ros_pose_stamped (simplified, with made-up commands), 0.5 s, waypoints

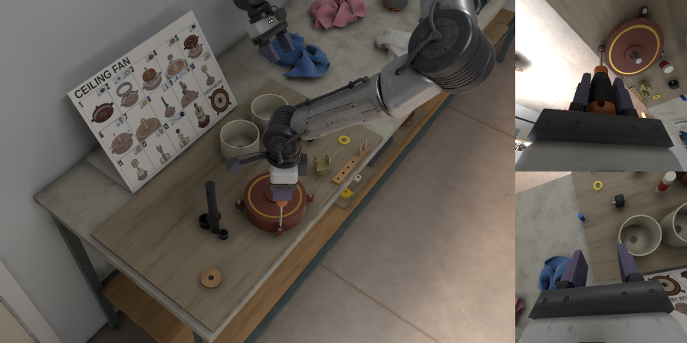R 211 4 179, -33 58 -75, 87 50 0, 50. L 364 463 205, 0 0 -100, -30 -95 0, 33. Base. Camera 615 1105 1105, -19 -60 -78, -96 30 0
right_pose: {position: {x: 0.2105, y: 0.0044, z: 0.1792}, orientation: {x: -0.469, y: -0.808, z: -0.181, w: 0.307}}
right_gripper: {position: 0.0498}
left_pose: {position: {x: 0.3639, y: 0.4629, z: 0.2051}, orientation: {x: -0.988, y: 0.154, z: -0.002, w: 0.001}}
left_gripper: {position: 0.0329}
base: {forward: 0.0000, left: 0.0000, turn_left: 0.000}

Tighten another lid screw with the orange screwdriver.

right_pose: {position: {x: 0.2103, y: 0.0043, z: 0.1792}, orientation: {x: -0.469, y: -0.810, z: -0.178, w: 0.304}}
left_pose: {position: {x: 0.3640, y: 0.4635, z: 0.2064}, orientation: {x: -0.999, y: -0.046, z: 0.002, w: 0.003}}
left_gripper: {position: 0.0002}
base: {forward: 0.0003, left: 0.0002, turn_left: 0.000}
